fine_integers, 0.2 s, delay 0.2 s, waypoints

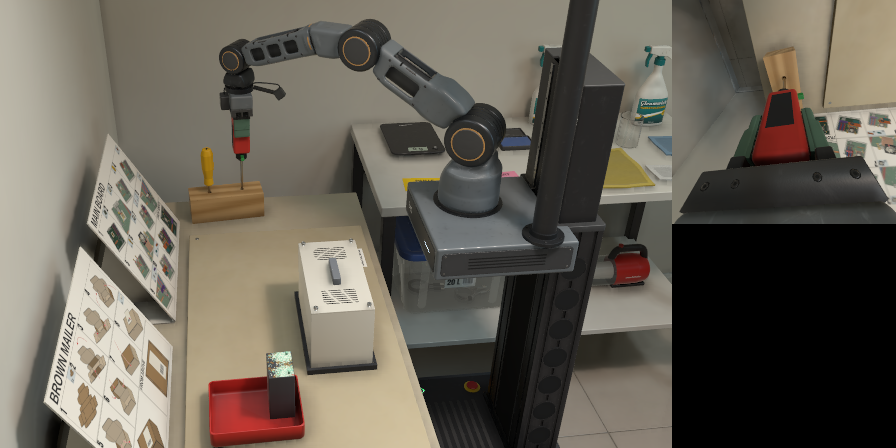R 566 -326 1047, 1 0 -100, -9 100 0, 42. Base. Camera 595 1575 1920, -12 -84 -52, -99 13 2
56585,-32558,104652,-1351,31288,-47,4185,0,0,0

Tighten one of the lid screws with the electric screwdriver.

54045,-27313,107315,-1451,31309,29,3180,13,1,-9
